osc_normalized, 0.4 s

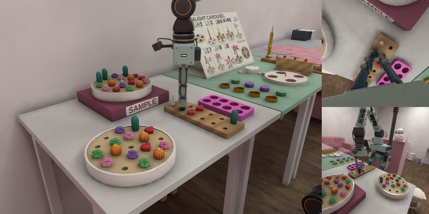R 528 197 58, -1 0 -100, 71 -70 -1, 18. Camera 3 754 377, 68 -60 -41, -67 -74 -2

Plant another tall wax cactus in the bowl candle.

[0.003, 0.019, 0.112, 0.000, 0.000, 0.000, 0.80]
